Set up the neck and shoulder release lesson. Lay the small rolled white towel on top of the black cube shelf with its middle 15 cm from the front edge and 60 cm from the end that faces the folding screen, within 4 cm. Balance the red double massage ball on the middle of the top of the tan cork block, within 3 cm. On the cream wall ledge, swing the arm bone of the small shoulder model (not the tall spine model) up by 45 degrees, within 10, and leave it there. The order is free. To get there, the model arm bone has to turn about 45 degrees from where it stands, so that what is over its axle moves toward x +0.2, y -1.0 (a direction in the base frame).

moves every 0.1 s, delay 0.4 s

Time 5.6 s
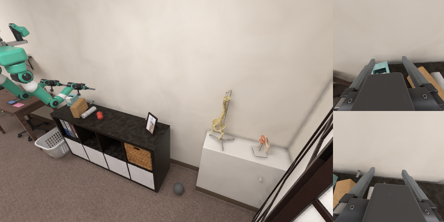C536 R289705640531554578593500463080e248686536 L197712676531554578593500463080e155686572

hold
R499505497499499500500 L497496502501499499500
R497514493497496499500 L491491504503498499500
R493528484493493498500 L481482507506496498500
R489541476490489497500 L472473510508494497500
R485549469489487497500 L464466511510492496500
R483552465489485497500 L461463510511491496500
R481551463489485498500 L460462507512491496500
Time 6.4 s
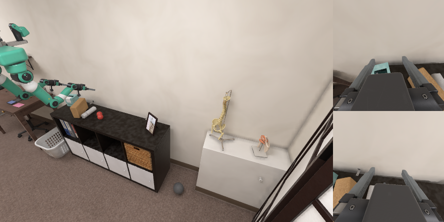C536 R289710637529556578594498467080e248686534 L194709677530551581594500465080e154686571

R479548462490485498500 L459461505512491497500
R477545462492485498500 L459460503513491497500
R476542461493485499500 L458460500512491498500
R475539461494486499500 L459460497512491498500
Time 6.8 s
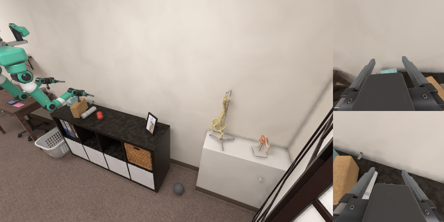C536 R283727625518565574598490484080e245689525 L181697680524539589597500474080e151687568

R474537461495486500500 L459460495512491498500
R472534461496487500500 L459460493513491498500
R471531462497487500500 L459459490513491498500
R469528463498488499500 L460459487513490499500
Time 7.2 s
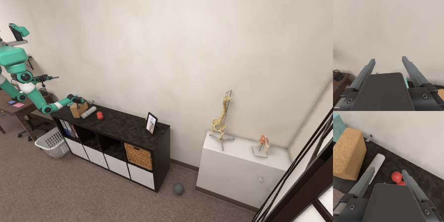C536 R276741613508571570599488501080e242690519 L168684680516526595599500483080e149688565

R469526463499488499500 L461458485513490499500
R469523464500489500500 L462459482513491500500
R468521465501490500500 L463459480512491500500
R467519466502491500500 L464460477512491500500
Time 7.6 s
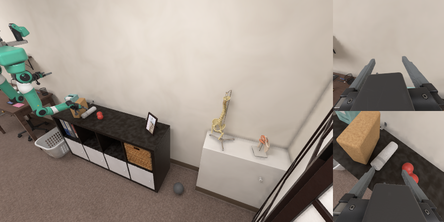C536 R266754597496574567597488519080e236690508 L152668676505510599600500495080e147689560

R467517466502491499500 L465460476512491500500
R471513471502493499500 L471465477511492501500
R477509478502495499500 L478472481509494501500
R486505487502497500500 L487483488506496501500
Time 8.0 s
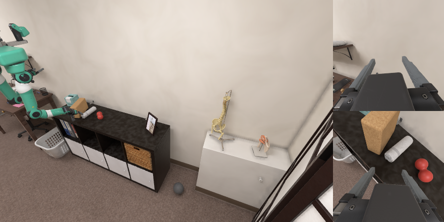C536 R255762584488573567594487532080e229688501 L139653669494495600600500506080e146690556

L493492494503498500500
hold
hold
hold
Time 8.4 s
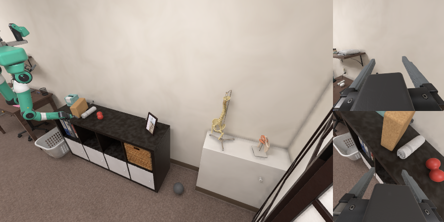C536 R246765575484572568591485538080e224686496 L131643662487484598599500514080e146690553

B501499500
B506496500
B515490500
L501500501 B526482500
B536474501
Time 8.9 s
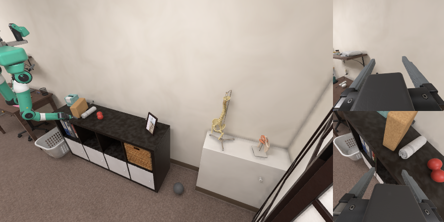C536 R246766575483571568591485538080e223686496 L130642661486483597599500514080e146690553

B545469501
B551465501
B555462500
B556461500
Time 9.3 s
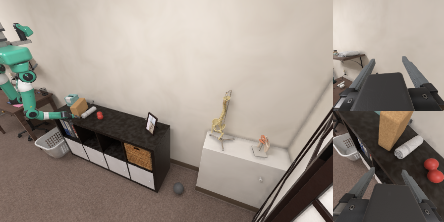C536 R255766581483571568591485538080e233686502 L139642667486483597599500514080e155690559

B556461501
B553464501
B548467501
B541472500
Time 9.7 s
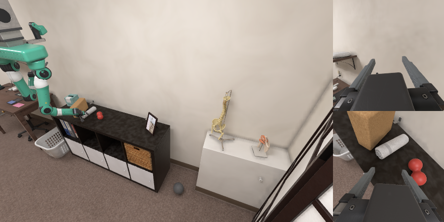C536 R277766596483571568591485538080e255686517 L161642682486483597599500515080e177690574

B533477500
B523484500
B512492501
hold
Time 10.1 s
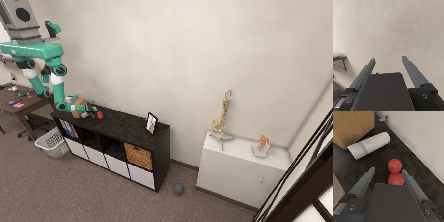C536 R296766609483571568591485539080e271686528 L179642694485483597599500515080e193690584

hold
hold
hold
hold
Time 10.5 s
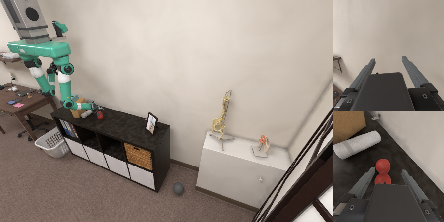C536 R304766615483572568591485539080e282686535 L187642700485483597599500515080e204690591

R501509496499499501500
R502519492498499503500
R500531495497496507500
R495537501497494509500
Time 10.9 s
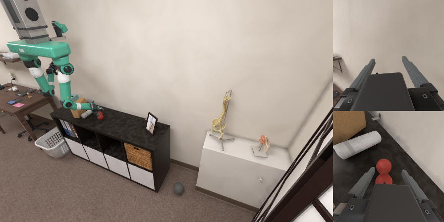C536 R303766614483572568591485539080e281686535 L187642700485483597599500515080e204690591

R492536509498492510500
R490531513498493508500
R491523514499496505500
R492517512499498502500
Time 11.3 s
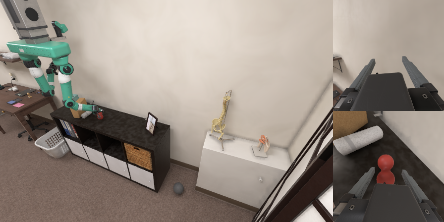C536 R303775613475572565590493543080e287689543 L187642700485483597599500515080e204690591

R495510506
hold
hold
R500500500499500500460
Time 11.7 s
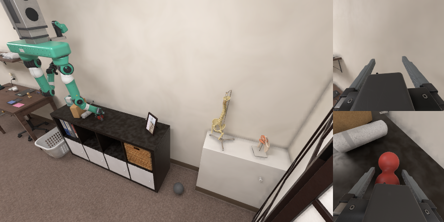C536 R300784618466570563588500548080e299690554 L187642700485483597599500515080e204690591

R500500500500500500460
R500500500500500500460
hold
R500500500500500500460
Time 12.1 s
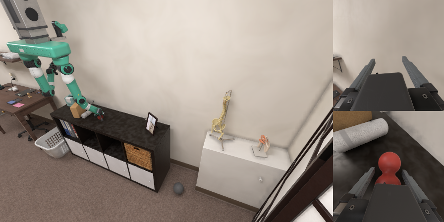C536 R299785618466571562588500548080e300690555 L187642700485483597599500515080e204690591

R500500500500500500490
R500500500500500500490
R500500500500500500490
hold
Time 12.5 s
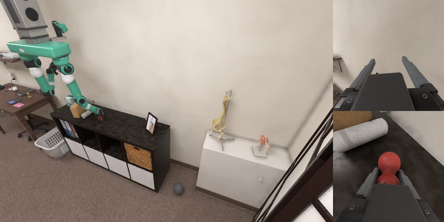C536 R300785618466571562588500548058e300690555 L187642700485483597599500515080e204690591

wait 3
R499495500
R498487501
R494475503500501501500
R489466507500502502500
R479460514499504503500
R470459520499506503500
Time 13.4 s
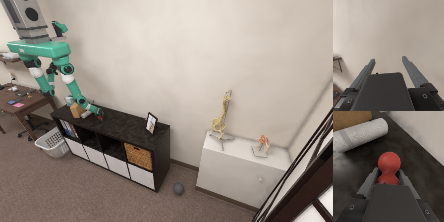C536 R299784618466571562588500548058e298690553 L187642700485483597599500515080e204690591

R465461523500507504500
R465463523501507505500
R467467521501506505500
R468469520500506504500
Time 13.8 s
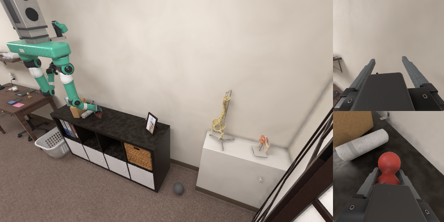C536 R295773621467572562589502545058e291689542 L187642700485483597599500515080e204690591

R467472519500506504500
R467473519500506504500
R465474519500506505500
R463474518500506505500
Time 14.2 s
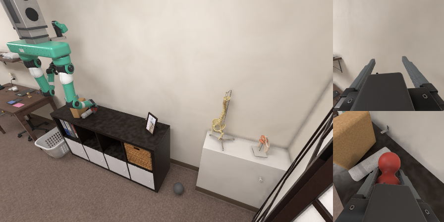C536 R282761628469571564592506538058e296688535 L187642700485483597599500515080e204690591

R457475518499507505500
R452475519499508505500
R446478519499508505500
R443481518499508505500
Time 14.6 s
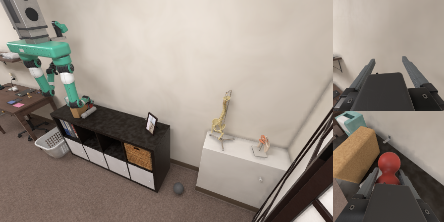C536 R272753633471570565594509532058e300688537 L187642700485483597599500515080e204690591

R443487514499508505500
R446492512499508505500
R457496507499506504500
R469498505499504503500
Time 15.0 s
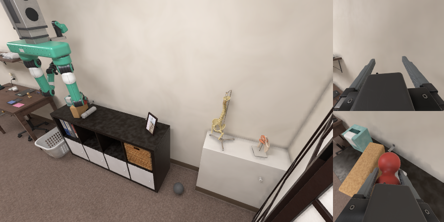C536 R253744640474569567597515522058e299690549 L187642700485483597599500515080e204690591

R483499502
hold
hold
hold
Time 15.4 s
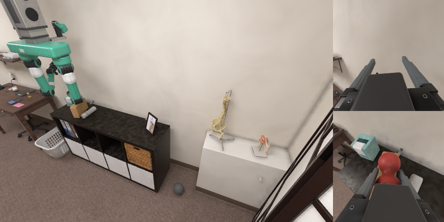C536 R236741644477569569597519513058e292690557 L187642700485483597599500515080e204690591

R500506502
R500513504
R500516504
R500513503
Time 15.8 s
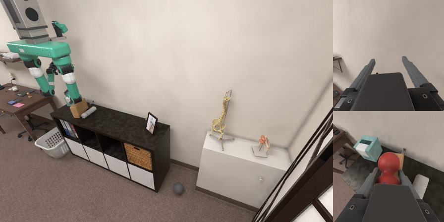C536 R232741644477569568597521512058e289689560 L187642700485483597599500515080e204690591

R500508501
R500505500500500500522
hold
hold
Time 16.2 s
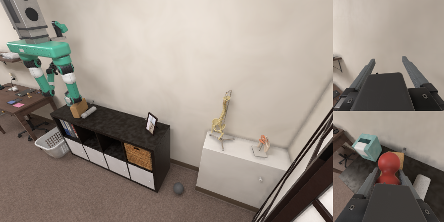C536 R232745645477569569597521512058e288689561 L187642700485483597599500515080e204690591

hold
hold
hold
hold
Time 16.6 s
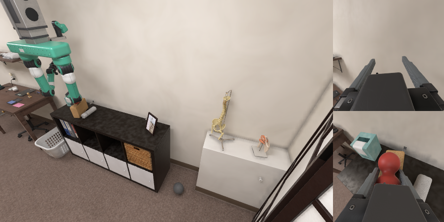C536 R232747645477569569597521512064e288689561 L187642700485483597599500515080e204690591

hold
R503490494
R506478486
R509463477503498503500
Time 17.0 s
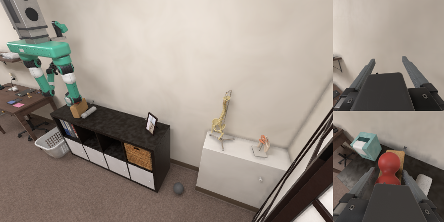C536 R232747645477569569597521512080e288689561 L187642700485483597599500515080e204690591

R512457472506497506500
R519465465505498509500
R527482459502501509500
R535506459495507508500
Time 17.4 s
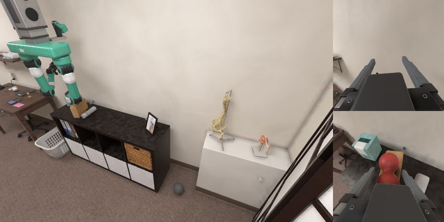C536 R233742642477569569597521512080e290689559 L187642700485483597599500515080e204690591

R539526464490512505500
R538539474486515502500
R534545483485515500500
R529545492486513500500
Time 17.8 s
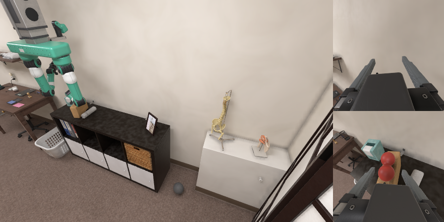C536 R241732630470564571594530514080e303689547 L187642700485483597599500515080e204690591

R523542499489511501500
R517533502492508501500
R511523503494506501500
R506513501
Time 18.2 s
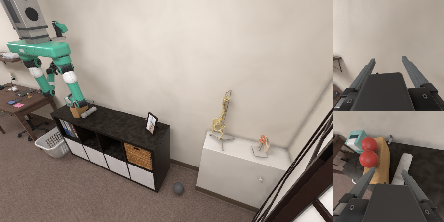C536 R256747621481575563594533490080e309688540 L187642700485483597599500515080e204690591

hold
hold
hold
hold
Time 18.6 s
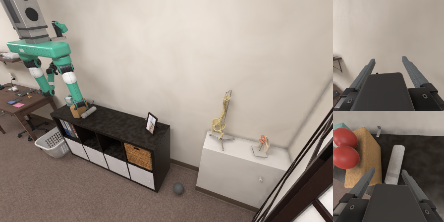C536 R260757622485580558592532479080e306689541 L187642700485483597599500515080e204690591

hold
hold
R499500500
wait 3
R502508505497502498500
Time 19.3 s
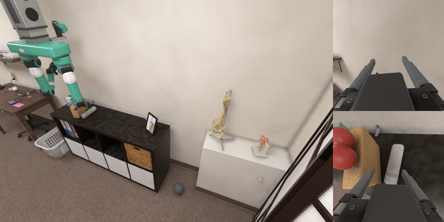C536 R260757622485580558592532479080e306689541 L187642700485483597599500515080e204690591

R504517512494504496500
R507530520490506494500
R509538525488508493500
R508543525489507494500
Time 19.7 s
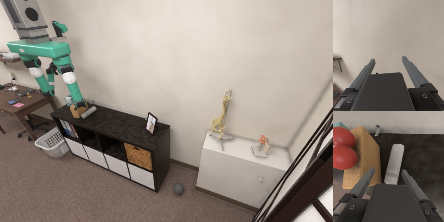C536 R260758622486581557592532479080e305689542 L187642700485483597599500515080e204690591

R505542524492505496500
R503539519495503497500
R502534515
R500525510
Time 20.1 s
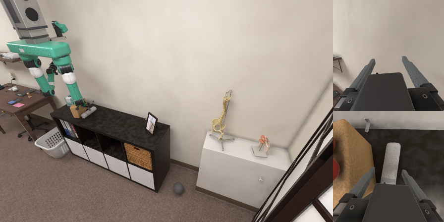C536 R262768629495587549592522469080e298690551 L187642700485483597599500515080e204690591

R500517506
R500509503
hold
hold
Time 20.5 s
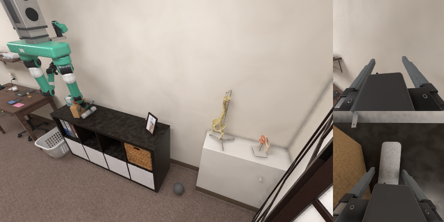C536 R263782636500590544592517464080e288688567 L187642700485483597599500515080e204690591

R500500499500500500461
hold
hold
R500500500
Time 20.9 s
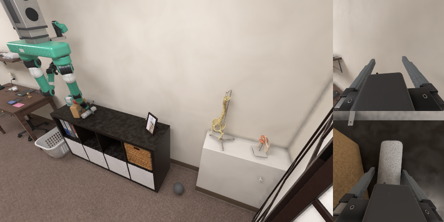C536 R263785638500590544592517464080e284686574 L187642700485483597599500515080e204690591

hold
R500497500
R500493500
R500487500
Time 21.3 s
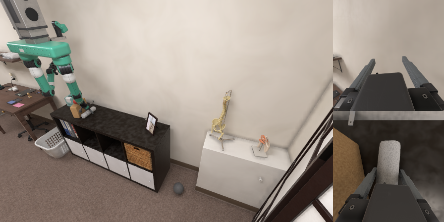C536 R263785637500590544592517464064e284686573 L187642700485483597599500515080e204690591

R500482500
R500482500
R500486500
R500492500500500500494
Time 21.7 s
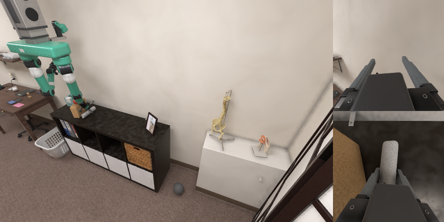C536 R263783637500590544592517464047e286687571 L187642700485483597599500515080e204690591

hold
R500499500
hold
hold
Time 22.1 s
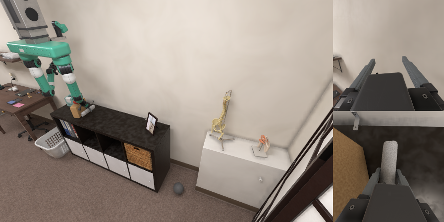C536 R263778637500590544592517464045e288688567 L187642700485483597599500515080e204690591

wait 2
R510500494500502500504
R522500487500504500500
R537501477500507500500
R547501471500508500500
R552501467500510500500
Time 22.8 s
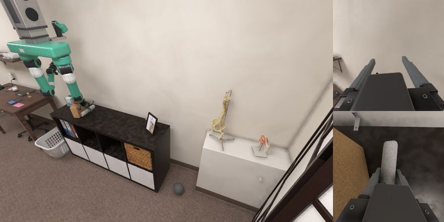C536 R264777637500590544592517464044e289688566 L187642700485483597599500515080e204690591

R555501466500510500500
R554501466500511500500
R555501466500511499500
R555501465500511499500
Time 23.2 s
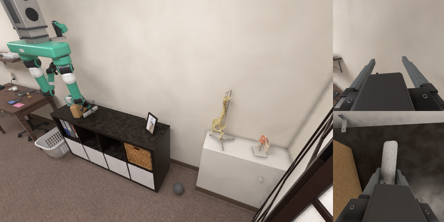C536 R279778628504590543588518456044e296690554 L187642700485483597599500515080e204690591

R555501466501510499500
R554502466500510499500
R552502467500510499500
R550501469500510498500
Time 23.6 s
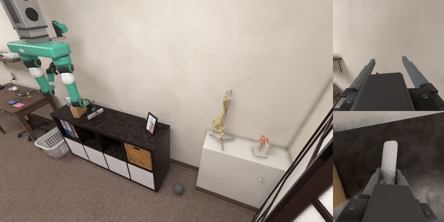C536 R296778618508590542582518446044e299689543 L187642700485483597599500515080e204690591

R548501470500510498500
R548501471500510499500
R548501470499509499500
R551501468499509499500
